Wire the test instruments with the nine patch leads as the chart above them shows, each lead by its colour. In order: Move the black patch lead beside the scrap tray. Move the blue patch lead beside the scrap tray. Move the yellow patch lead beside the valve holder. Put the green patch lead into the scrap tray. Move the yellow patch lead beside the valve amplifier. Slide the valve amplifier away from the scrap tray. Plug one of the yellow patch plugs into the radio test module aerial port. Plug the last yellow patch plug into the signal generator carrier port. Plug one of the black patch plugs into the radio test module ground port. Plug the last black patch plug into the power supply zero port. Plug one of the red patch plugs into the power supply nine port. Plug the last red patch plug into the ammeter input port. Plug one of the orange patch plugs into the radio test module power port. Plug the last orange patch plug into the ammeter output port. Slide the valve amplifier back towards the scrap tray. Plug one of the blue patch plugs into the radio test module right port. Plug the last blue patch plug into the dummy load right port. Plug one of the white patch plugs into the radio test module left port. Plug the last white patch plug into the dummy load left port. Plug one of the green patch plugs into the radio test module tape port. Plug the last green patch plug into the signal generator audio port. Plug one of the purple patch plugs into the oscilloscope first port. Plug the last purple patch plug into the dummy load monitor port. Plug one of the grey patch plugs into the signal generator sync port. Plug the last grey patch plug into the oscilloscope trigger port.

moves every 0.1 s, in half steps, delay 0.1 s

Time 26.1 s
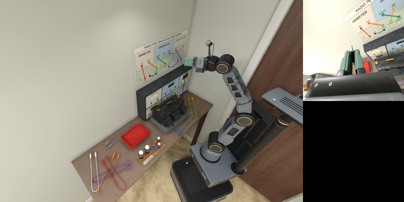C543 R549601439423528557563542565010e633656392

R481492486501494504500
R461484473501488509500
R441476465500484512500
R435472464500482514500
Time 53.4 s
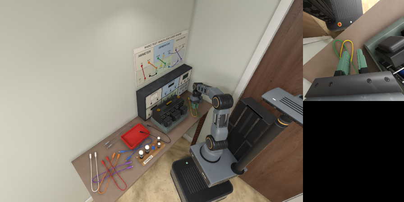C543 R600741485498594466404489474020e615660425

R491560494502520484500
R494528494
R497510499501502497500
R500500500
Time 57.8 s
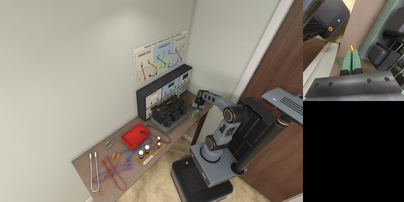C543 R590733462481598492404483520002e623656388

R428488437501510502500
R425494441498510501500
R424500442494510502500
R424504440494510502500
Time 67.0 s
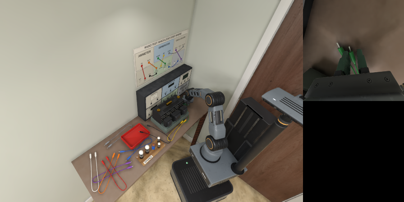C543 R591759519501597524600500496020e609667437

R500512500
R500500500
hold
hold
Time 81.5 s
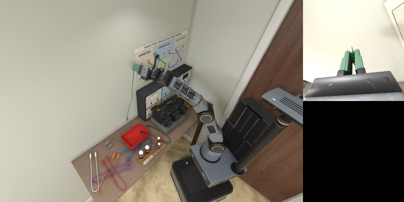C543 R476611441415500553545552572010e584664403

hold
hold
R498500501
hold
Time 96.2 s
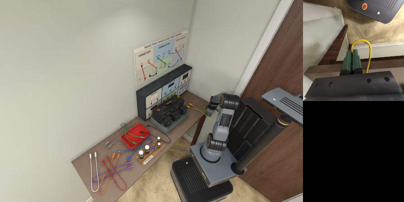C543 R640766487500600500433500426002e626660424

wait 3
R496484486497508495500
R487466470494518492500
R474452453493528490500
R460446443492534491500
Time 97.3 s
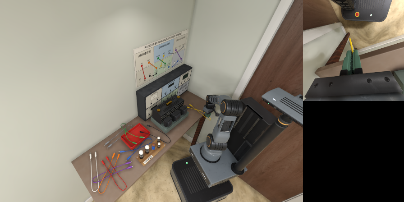C543 R627750471509599492412504453002e620655401

R423466445502536499500
R422472446503534501500
R417474447501534502500
R415480448501532502500
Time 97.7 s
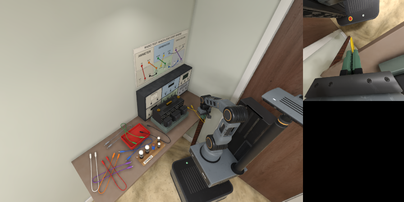C543 R611744460509599492403507478002e622656389

R414484446504532502500
R414490446505534504500
R415494448505534504500
R417498450503532505500
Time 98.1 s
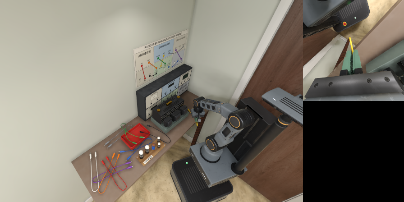C543 R593741449507600494400507502002e628657384

R418502449504530507500
R422506446506530506500
R424510447510530508500
R427514447510532512500
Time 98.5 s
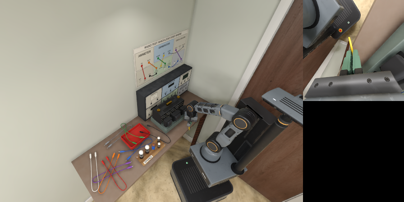C543 R579741440504600497402505521002e631657386

R429522446511532517500
R431530447510532515500
R431540450507530514500
R428548452504530514500
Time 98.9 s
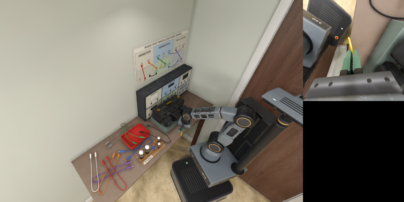C543 R563746428495600506411493545002e631656392

R425554463499530510500
R429552472494530506500
R445544481493526500500
R468532488495518496500
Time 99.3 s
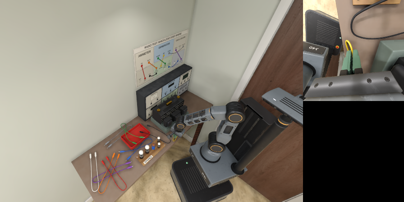C543 R550756421491599508422488561002e619655397

R484518494
hold
hold
hold
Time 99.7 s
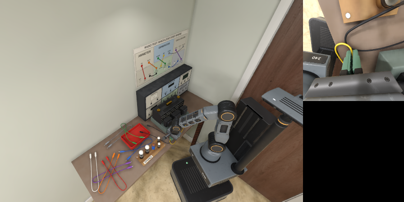C543 R545760419494600506427491568002e611656399

hold
R500500500499500498517
hold
hold
hold
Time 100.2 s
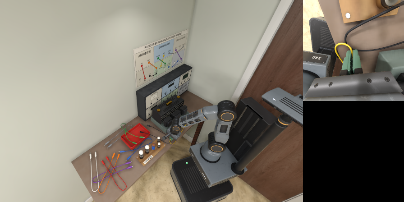C543 R545760419494600506427492568002e611656399

hold
hold
hold
hold
hold
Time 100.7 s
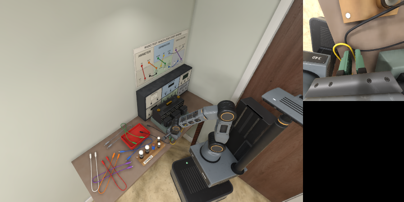C543 R545760419494600506427492568017e611656399

hold
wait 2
R503488498503490505540
R507472496507480507540
R515452490511468509540
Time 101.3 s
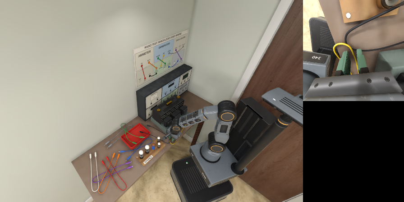C543 R545759419493600507425490566019e612656399

R518440488514458510540
R515432490517448511540
R505430497519444511540
R484434508521442510540
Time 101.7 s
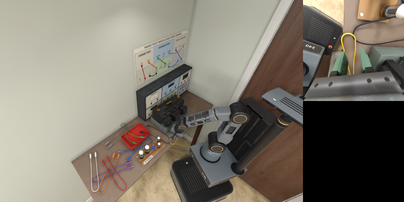C543 R549746417481597513409477535042e633656394

R467434519521440510540
R458434542517442503538
R465430564513448494500
R503428582512454482500
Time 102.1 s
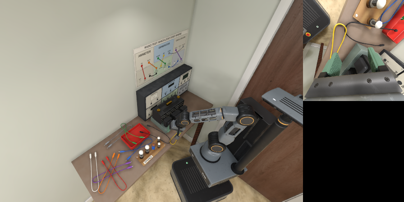C543 R542731423470594515405471492078e633656393

R543430591514460474500
R560452606511462473500
R553484621508462473500
R539514618505458475500
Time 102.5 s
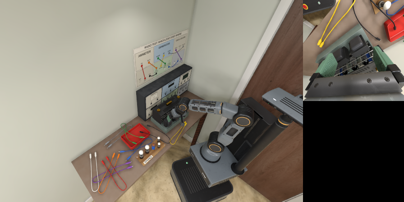C543 R550719444482597515408488462093e628656391

R527528599504454481500
R512532566501462487500
R504526536499472491500
R500516512498486494500
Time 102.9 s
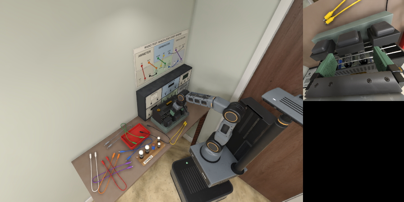C543 R555724461489599512421498439093e620655397

R499506503
hold
hold
hold
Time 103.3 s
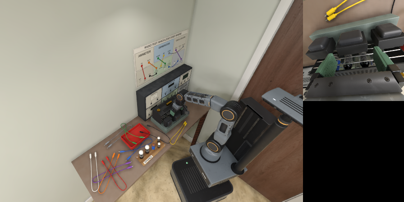C543 R555726462491599510425500434093e618655399

R498504501
R498510501
R498512501
R500512500
R500512500
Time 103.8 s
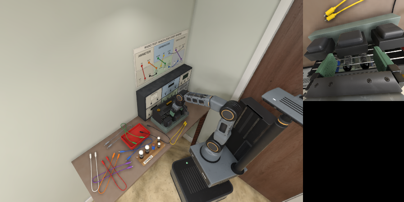C543 R554728462491599510425500434093e617655400

R500512500
R500512500
R500512500
R500512500
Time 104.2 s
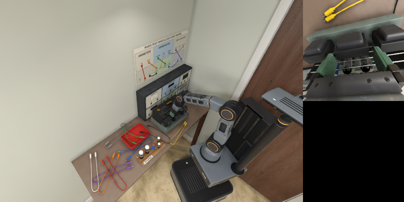C543 R555730462491599510425500434093e617655400

R500510500
R500510500
R500512500
R500514500
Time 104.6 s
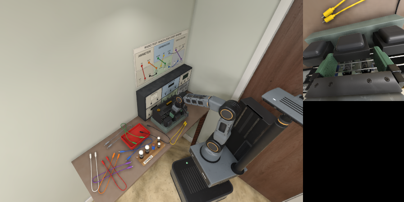C543 R555732462491599510425500434093e616655400

R500512500
R500510500
R500510500
R500508500
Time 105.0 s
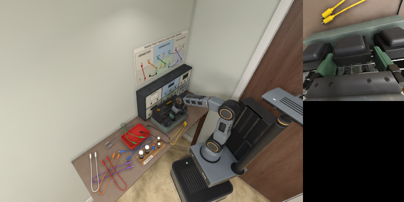C543 R555735462491599510425500434093e615655401

hold
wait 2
R500500500500500500460
R500500500500500500460
R500500500500500500460
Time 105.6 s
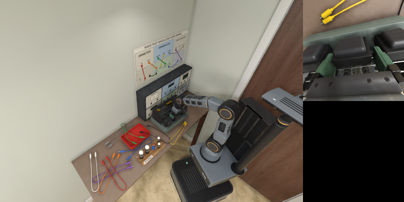C543 R555736462491599510425500434093e615655401

hold
R496500498500500500460
R495500496500500500490
R495500496500500500490
R495500496500500500490
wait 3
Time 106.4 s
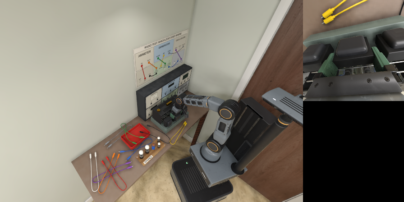C543 R555736463491599510425500434084e615655401

hold
R496490498
R499482498
R499480498
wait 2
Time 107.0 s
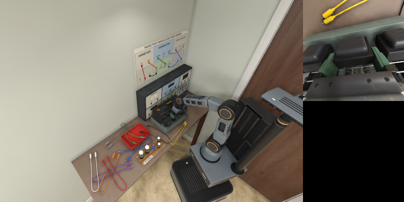C543 R555736463491599510425500434084e615656401

R508480504501504502500
R516480513501508502500
R525480520501512502500
R535480527501516502500
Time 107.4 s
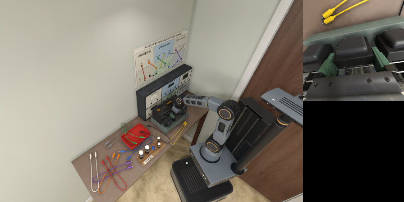C543 R555736463491599510425500434084e615655401

R542480535501520502500
R545480540502522503500
R540480538502524503500
R536480533502526503500
